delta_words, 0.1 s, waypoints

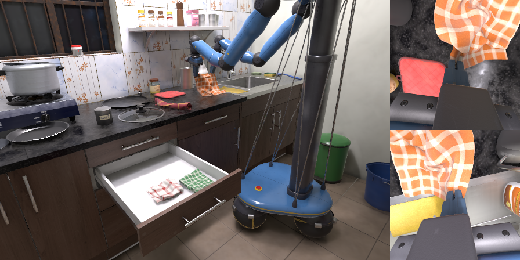R 120 238 1767, -24 97 5, -63 -20 75, 2. L -2 239 1661, -1 97 24, 63 19 -75, 2. Base. Camera 1182, -1 37 93, 100 4 0

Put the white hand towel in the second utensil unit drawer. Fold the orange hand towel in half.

R up 27 away 1 tipright 1 open 3 L up 28 tipaway 0 close 2 B500500500
